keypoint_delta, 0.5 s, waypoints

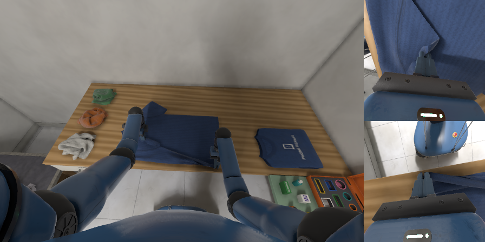R 203 849 289, -2 92 -39, -100 0 5, 5. L -256 860 476, -1 99 -15, 5 15 99, 4. Base. Head 3 54. Camera 1698, 0 81 58, 100 0 0

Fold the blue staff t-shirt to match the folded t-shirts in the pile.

R498493492505506512498509524 L500500500500501505500499496 B500500500 E500500
